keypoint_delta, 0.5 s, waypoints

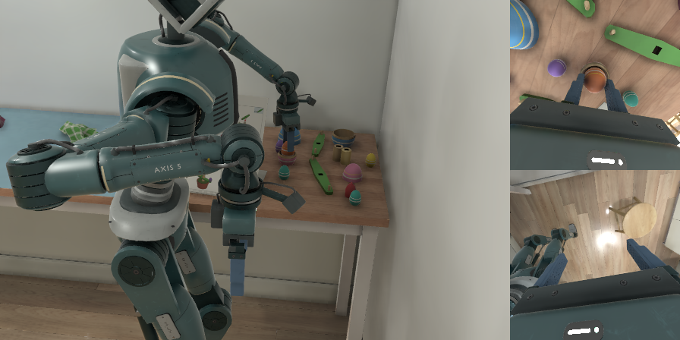R -6 600 806, 0 100 -1, -3 -1 -100, 110. L 135 842 1776, 7 100 2, 24 0 -97, 38. Base. Camera 1708, 2 47 88, 100 -3 0

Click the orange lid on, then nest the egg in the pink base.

R500500500 L500514500498500506501500495 B500500500
